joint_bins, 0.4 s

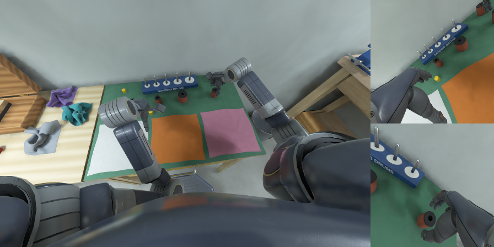R joints 50 54 -69 89 36 -73 26, 583 -252 877, 0 0 -100, 100 0 0, 60, tips 15 9 125, 24 84 125, 6 84 125, -10 40 67, -22 39 60. L joints -75 34 65 127 -33 -98 -14, 411 117 926, 0 0 -100, -100 0 0, 96, tips 15 12 123, 21 -106 124, 4 -106 125, -13 -107 122, -28 -104 102. Torso joints 551. Base. Head -8 61. Camera 98 -11 1394, 48 -7 -87, -14 -99 0

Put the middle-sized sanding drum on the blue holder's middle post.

130 124 126 125 125 133 126 154 128 128 128 128 129 128 128 129 128 128 128 126 129 128 128 128 128 128 128 128 128 128 255 128 128 128 128 128 128 128 128 128 128 128 128 128 128 128 128 128 128 128 128 128
